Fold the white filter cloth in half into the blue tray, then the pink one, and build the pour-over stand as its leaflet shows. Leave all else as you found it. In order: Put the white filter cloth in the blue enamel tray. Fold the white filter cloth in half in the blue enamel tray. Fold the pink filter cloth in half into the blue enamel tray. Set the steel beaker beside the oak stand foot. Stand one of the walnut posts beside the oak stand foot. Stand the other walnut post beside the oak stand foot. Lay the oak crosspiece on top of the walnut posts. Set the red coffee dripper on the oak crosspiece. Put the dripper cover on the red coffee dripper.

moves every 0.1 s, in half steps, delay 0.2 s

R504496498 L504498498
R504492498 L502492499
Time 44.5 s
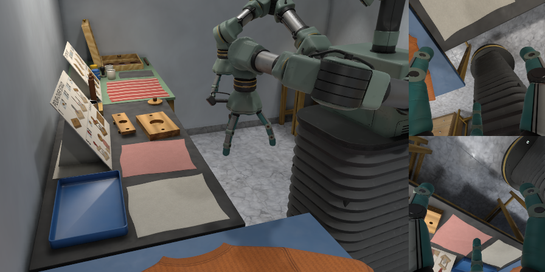C525 R519608582500600500538500408142t500418647i571541647m429541647e572522622 L527605471500600500462500592142t500582647i571459647m429459647e566547413

R502480499e495484498 L502480499e499484503
R503462501e495468498 L502462499e499466503
R503442501e497450499 L504442498e499448503
R504432500e499442498 L504434500e499440503
R504432498e496442497 L504434500e499442503
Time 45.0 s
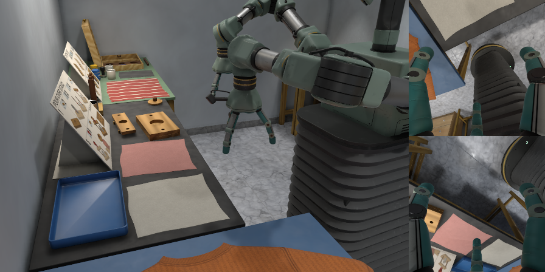C525 R519605582500600500538500408142t500418647i571541647m429541647e572518622 L526602471500600500462500592142t500582647i571459647m429459647e566542413

R504438498e495444498 L504440498e499444503
R502440499e495446498 L502440499e499446503
R502444499e493448499 L502444499e499448503
R502452499e491452500 L502450499e496452502
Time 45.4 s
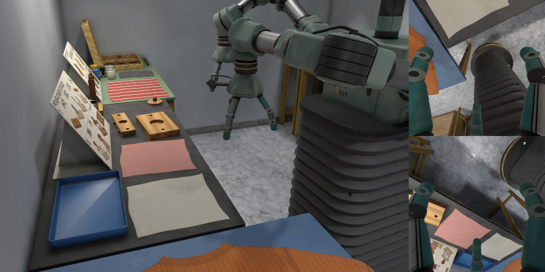C525 R519594582500600500538500408142t500418647i571541647m429541647e572508621 L527591471500600500462500592142t500582647i571459647m429459647e566533413

R504466498e488464502 L504466500e496466500
hold
hold
hold
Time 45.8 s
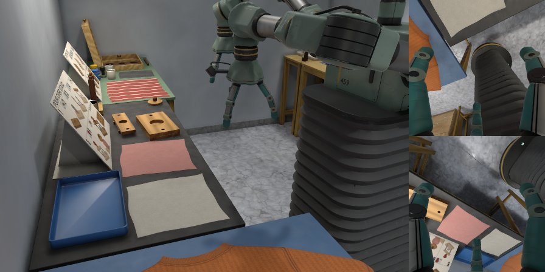C525 R519587582500600500538500408142t500418647i571541647m429541647e572501622 L526584471500600500462500592142t500582647i571459647m429459647e566526413

hold
hold
hold
hold
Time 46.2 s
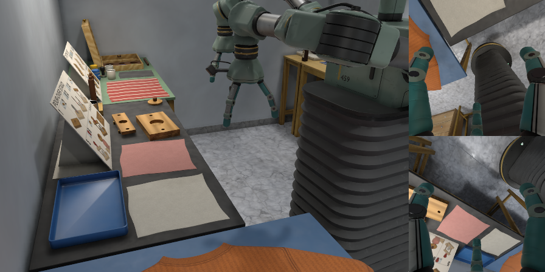C525 R519587582500600500538500408142t500418647i571541647m429541647e571501622 L526584471500600500462500592142t500582647i571459647m429459647e566526413

R500496500499502503500
R494496501498502505500
R488498502496504509500
R481498503495506512500
R475500504492510515500
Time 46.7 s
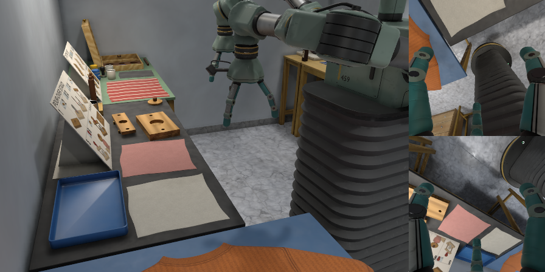C525 R518587582498600499537500407142t500418647i571541647m429541647e572502623 L526584471500600500462500592142t500582647i571459647m429459647e566526413

R467498506490512519500
R459498508488514524500
R452496507485516528500
R445496506484516531500
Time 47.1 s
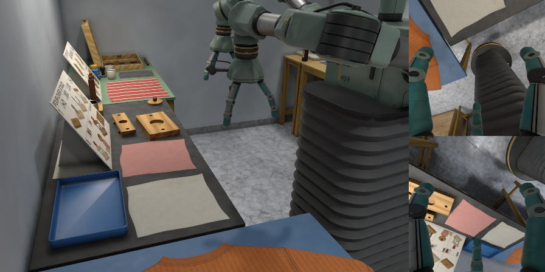C525 R513587583488599494532498405142t500418647i571541647m429541647e574505626 L527584471500600500462500592142t500582647i571459647m429459647e566526413

R439494505481518533500
R434492503478518536500
R428486500476518540500
R422482498474516541500
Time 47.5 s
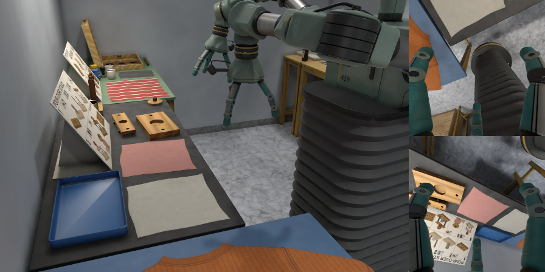C525 R502587584470595486523493403142t500418647i571541647m429541647e576512630 L527584471500600500462500592142t500582647i571459647m429459647e566526413

R417476492471516544500e501570527
R412470487468514546500e495578525
R408462480467512549500e489582522
R407454474465508550500e481580515
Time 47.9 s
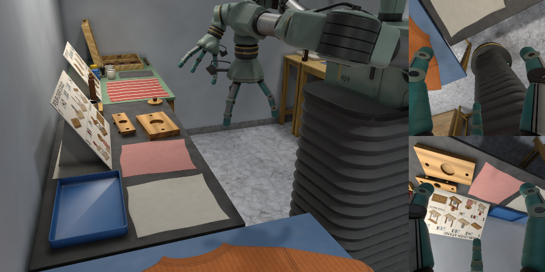C525 R488584583448582476517482403142t500418647i571541647m429541647e577522634 L527584471500600500462500592142t500582647i571459647m429459647e566526413

R410444466464504553500e476580510
R415436459463500555500e471578504
R420426451463496555500e466574500
R429420442465492554500e458568493
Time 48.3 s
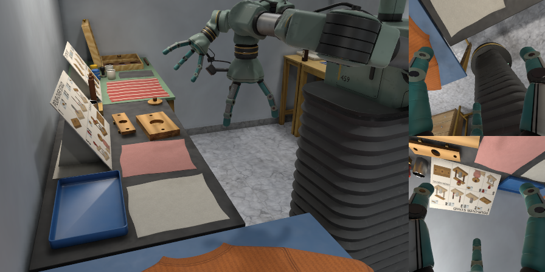C525 R471575578427557464521468407142t500418647i571541647m429541647e575534637 L526584471500600500462500592142t500582647i571459647m429459647e566526413

R438412433467486553500e451564488
R449410425470480554500e448558482
R464406418471474553500
R478408410476468553500
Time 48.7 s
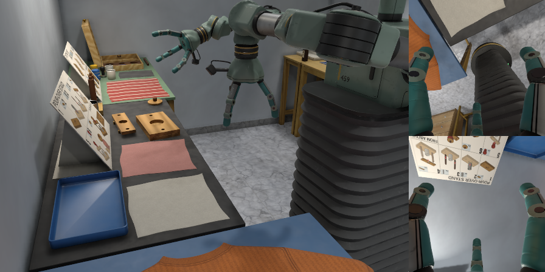C525 R460561568417525451538460416142t500418647i571541647m429541647e568544635 L526584471500600500462500592142t500582647i571459647m429459647e566526413

R493412404480464551500
R506420400485460549500
R519430398491456543500
R531442396496450540500
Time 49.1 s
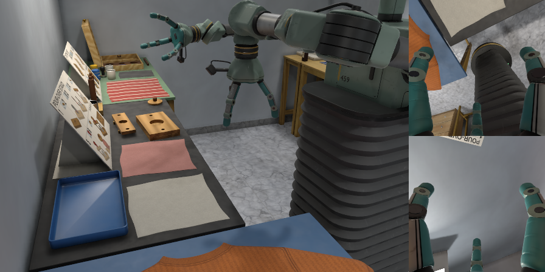C525 R457547552425495434563465431142t500418647i571541647m429541647e559552631 L526584471500600500462500592142t500582647i571459647m429459647e566526413

R542458395503448537500
R550478397510446533500 L504498498
R556494401518446529500
R558510409526446525500
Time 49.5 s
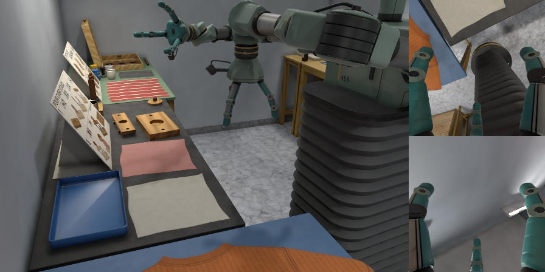C525 R463538535449481416586481452142t500418647i571541647m429541647e550553625 L526584471500600500462500592142t500582647i571459647m429459647e566526413

R557526416531448520500e446500454
R556540426537450515500e449498454
R552554435543452509500e451494454
R546564446548456506500e454484454
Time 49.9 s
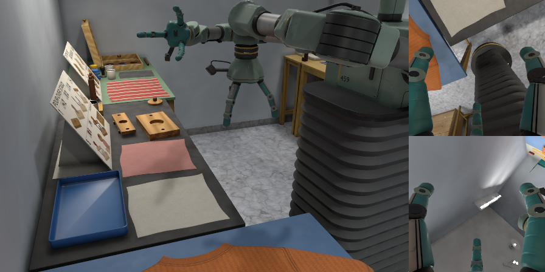C525 R472542520478491403598497478142t500418647i571541647m429541647e543553619 L526584471500600500462500592142t500582647i571459647m429459647e566526413

R540572456554460503500e454480452
R532576470557466502500e457480453
R525576483561472500500e459476452
R514574497563478496500e462474452
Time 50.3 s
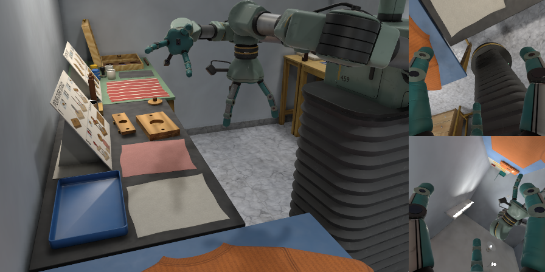C525 R480554513502518402600502502142t500418647i571541647m429541647e536550612 L526584471500600500462500592142t500582647i571459647m429459647e566526413

R507570510565484495500e464470453
R501564520566490492500e466466452
R494556528564494493500e469466453
R489548535564500493500e471468454
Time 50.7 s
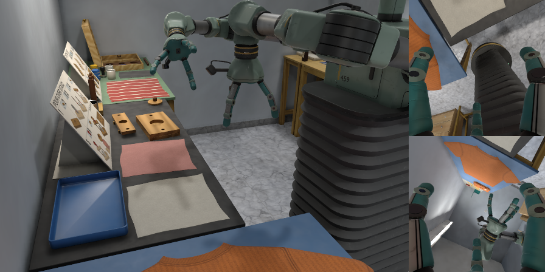C525 R481568514513551415599497513142t500418647i571541647m429541647e531546605 L526584471500600500462500592142t500582647i571459647m429459647e566526413

R485538540561506495500e472470456
R481530546561510495500e478464457
R480520549556514495500e482464462
R479510550553516497500e482466462
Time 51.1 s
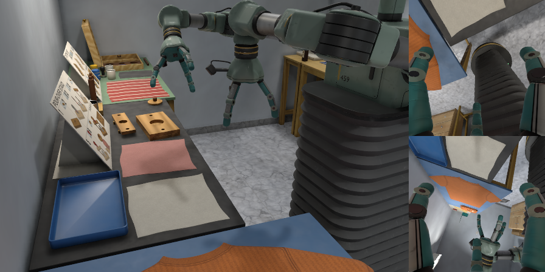C525 R479576521514576437599489509142t500418647i571541647m429541647e527541600 L526584471500600500462500592142t500582647i571459647m429459647e566526413

R479502547549518499500e482470462
R480496544546520498500e485472463
R482492543543522500500e487472466
R483488541538522500500e490472469
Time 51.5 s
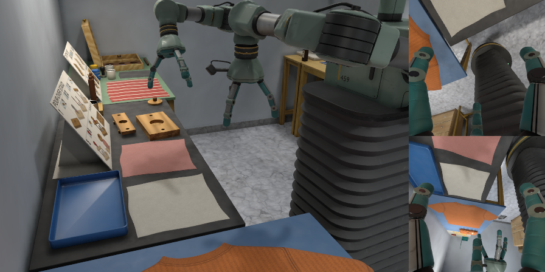C525 R474578529511591460599487496142t500418647i571541647m429541647e525535595 L526584471500600500462500592142t500582647i571459647m429459647e566526413

R485486537533520503500e490476472
R488484533530518502500e493480474
R491482530526518502500
R492482524522516502500
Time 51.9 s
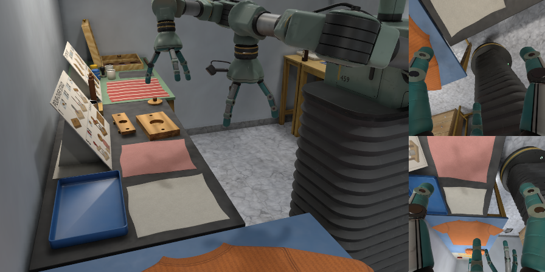C525 R471577537506597477598489481142t500418647i571541647m429541647e524531591 L526584471500600500462500592142t500582647i571459647m429459647e566526413

R494484519517514502500
R497486515513510502500
R499490512510508502500
R501492506
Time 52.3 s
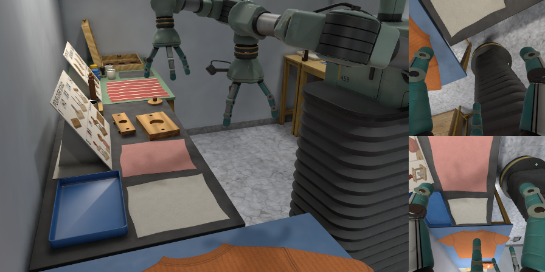C525 R469575541504599487596493472142t500418647i571541647m429541647e524528589 L526584471500600500462500592142t500582647i571459647m429459647e566526413

hold
hold
hold
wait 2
R505494497
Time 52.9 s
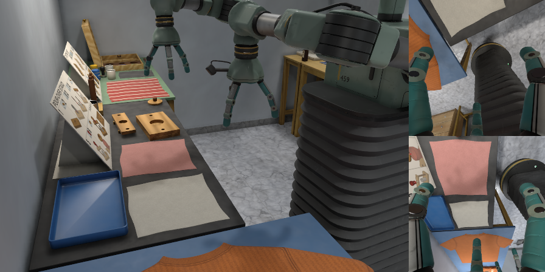C525 R469574542503599490595494470142t500418647i571541647m429541647e524527589 L526584471500600500462500592142t500582647i571459647m429459647e566526413

R507494496
hold
hold
R504496500
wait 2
B501498500
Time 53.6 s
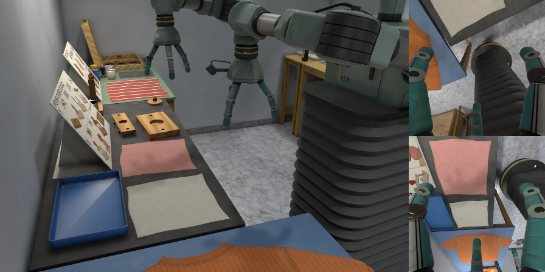C525 R469574541503599490595494470142t500418647i571541647m429541647e524527589 L526584471500600500462500592142t500582647i571459647m429459647e566526413

B506488502
B513474506
B520460509
B525453510
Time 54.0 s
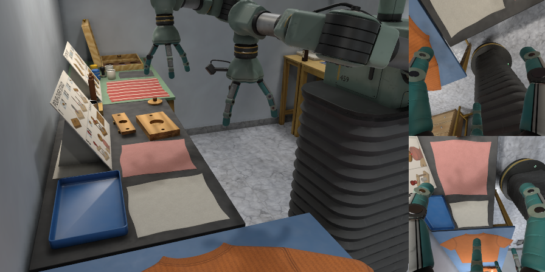C525 R467572542503600490595495471142t500418647i571541647m429541647e520527591 L525583472500600501461499592142t500582647i571459647m429459647e563526416

B526451509
B522457508
B515469507
B508485504
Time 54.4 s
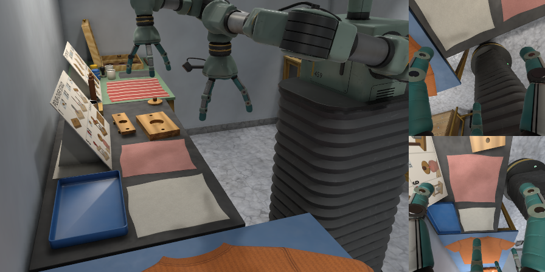C525 R447575554504599490596493473142t500418647i571541647m429541647e502527602 L506585485501600500459501591142t500582647i571459647m429459647e549526427

B507493502
B513491501
B524482503
B534474504
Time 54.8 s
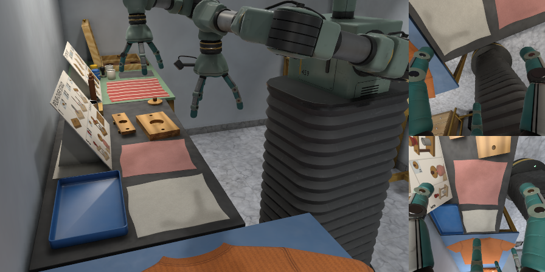C525 R445572553503599490596495474142t500418647i571541647m429541647e495527604 L505583485499600500458499591142t500582647i571459647m429459647e545526428

B542467504
B547463505
B549462505
B548464506
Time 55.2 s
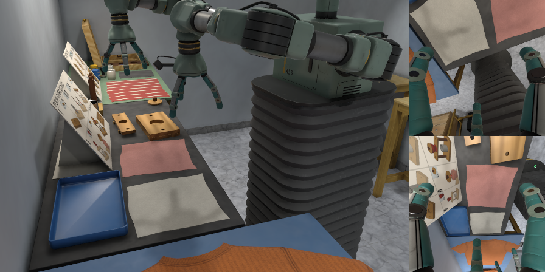C525 R422575557504599490597493475142t500418647i571541647m429541647e475527606 L483585490501600500457500590142t500582647i571459647m429459647e526526434

B544467505
B538471505
B529478503
B519486502
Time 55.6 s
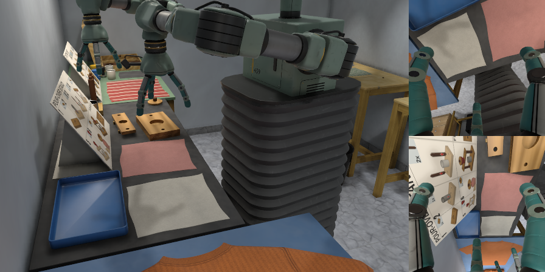C525 R401574559504599490597494477142t500418647i571541647m429541647e453527610 L463584492500600500455500590142t500582647i571459647m429459647e506526436

hold
hold
hold
hold
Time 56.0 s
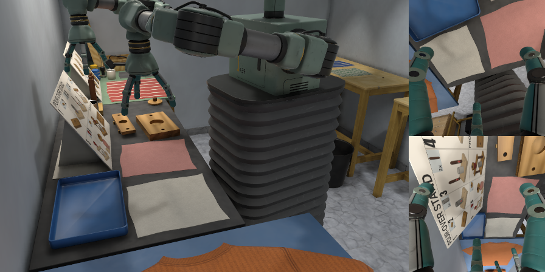C525 R395574559504599490597494477142t500418647i571541647m429541647e446527611 L457584493500600500455500589142t500582647i571459647m429459647e501526437

hold
hold
hold
hold
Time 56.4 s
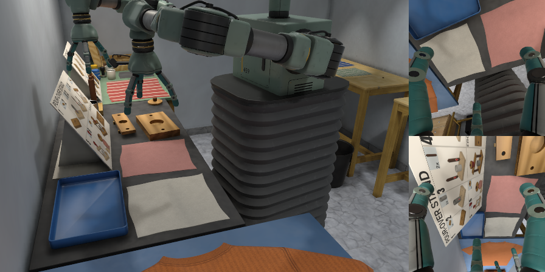C525 R395574559504599490597494477142t500418647i571541647m429541647e446527610 L457584493500600500455500589142t500582647i571459647m429459647e501526438

hold
hold
hold
hold
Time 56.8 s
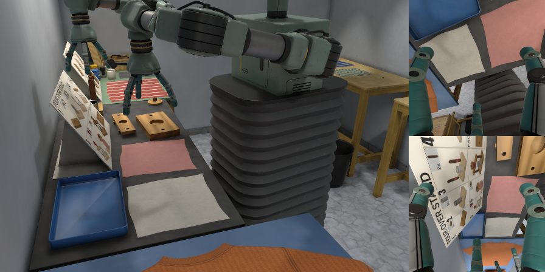C525 R396574559504599490597494477142t500418647i571541647m429541647e446527611 L457584493500600500455500589142t500582647i571459647m429459647e501526437

R505500497500498500500t500501500i499500500m501500500 L503500496t500499500i499501500m501500500
R521512480501492502500t500509500i492496500m508496500 L509510486500494500500t500491500i492505500m508505500
R544528459501484502500t500512500i490494500m510494500 L516524471500486500500t500488500i490506500m510506500
R567548433502474504500t500511500i491494500m509494500 L525542453500476500500t500489500i490505500m510506500
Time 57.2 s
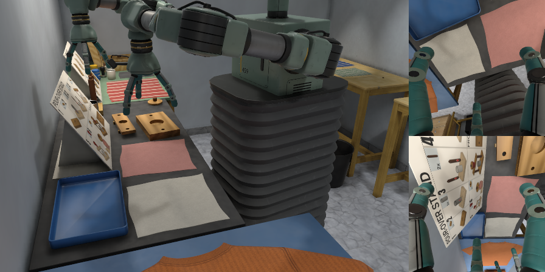C525 R396574559504599490597494478142t500421647i568540647m432540647e446527611 L457584493500600500455500589142t500579647i568461647m432460647e501526437

R582562416502466504500t500508499i491495499m509495499 L529554440501472502500t500492500i490505500m509505500
R593572406500462504500t500506500i491495500m509495500 L534560432501468502500t500494500i490505500m510505500
R599578401500460504500t500505500i490495500m510495500 L535564430501466502500t500495500i491506500m510505500
R601578400500458504500t500506500i490494500m510494500 L535564430502464499500t500495500i491506500m509506500
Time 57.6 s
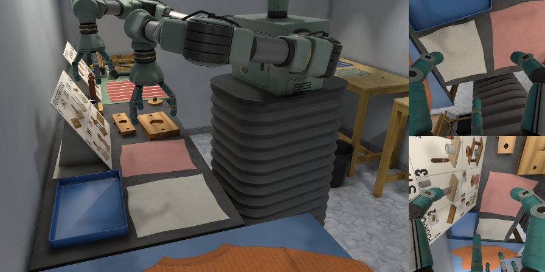C525 R407584547503600492600496494113t500434647i555532647m445532647e445532610 L461592484500600500443500582113t500566647i555468647m445468647e505532429

R601578400502458504500t500507500i490494500m510494500 L535564430502464499500t500493500i490506500m509506500
R601578400502458504500t500508500i490494500m510494500 L535566430500466500500t500492500i490506500m510506500
R600580398502458504500t500508500i490494500m510494500 L535566430500466500500t500491500i490506500m510506500
R600580398502458504500t500508500i491494500m509494500 L534566428500466500500t500492500i491505500m510506500
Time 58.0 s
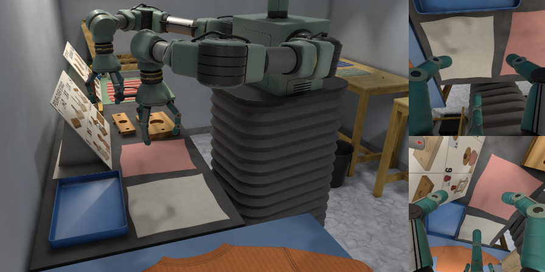C525 R423597531502600494598499518089t500443647i543525647m457525647e441539602 L466603473500600501427499569089t500558647i543475647m456475647e512541418

R601578400502458504500t500508500i496497500m504497500 L534564428500464500500t500492500i496502500m504502500
R599578401502458504500t500509500i496498500m504498500 L534564428500464500500t500492500i496502500m504502500
R599578401502458504500t500504500i498499500m502499500 L535564430500464500500t500493500i499500500m501500500
R599580401501458502500t500508499i487493497m513493497 L535566430500466500500t500492499i487507497m513507497
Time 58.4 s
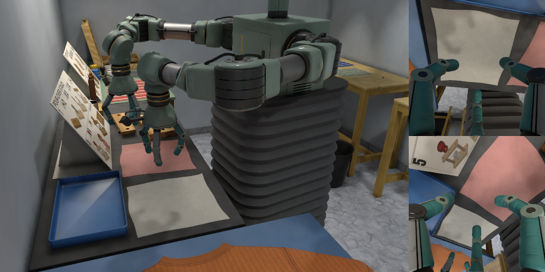C525 R439610514502600496591500541070t500453647i536520647m464520647e438546587 L471614461500600501415499553071t500547647i536479647m464479647e520548410

R599580401501458502500t500503500i499500500m501500500 L534566430500466500500t500497500i499501500m501501500
R597576404501460502500t500505500i502501500m498501500 L533564433500466500500t500493499i494504499m506504499
R592572409501462502500 L530558437500468500500t500498500i505497501m495497501
R579562422501468502500 L528550445500472500500
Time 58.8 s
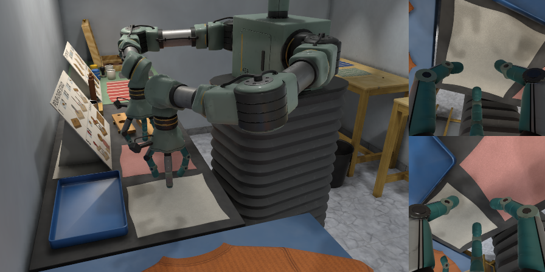C525 R455624498501600498579500561060t500459646i531518646m469518646e438554567 L477625449500600501406499535057t500540647i530483646m470483646e530556404

R562548438501474502500 L522540457500478500500
R538530464499484503500 L516524474i502499500m498499500
hold
R506502499498496501500
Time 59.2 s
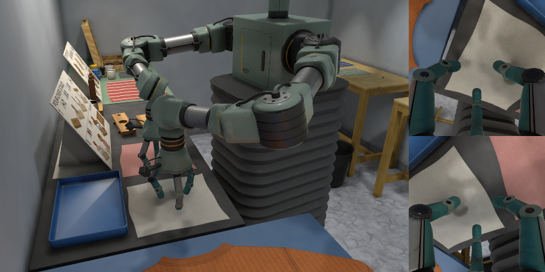C525 R466633486501600499568500573062t500461647i534519646m466519646e442559552 L481633441500600502402499522062t500539646i534480647m466481647e537561400

L500498504500500500500
hold
hold
hold
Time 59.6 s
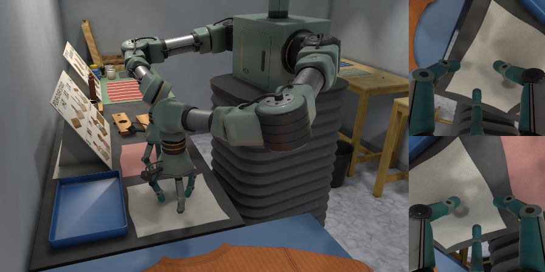C525 R466634486500600498567501574062t500461647i534519646m466519646e442560551 L481634441500600502402499521062t500539646i534480647m466480647e537561400

L501496502
R497498504 L502494504
R498498505
hold
R500498504 L502496504
